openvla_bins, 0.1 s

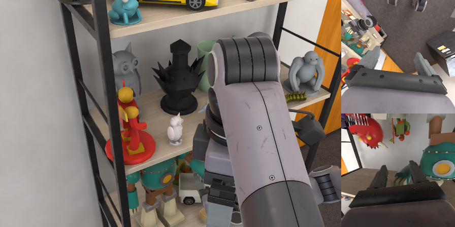R 109 181 991, -23 -44 87, -96 27 -12, 60. L 75 119 481, 0 80 60, -28 57 -77, 94. Camera 968, 0 -80 -60

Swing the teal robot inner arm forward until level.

128 127 127 128 128 128 163 128 128 128 128 128 128 255
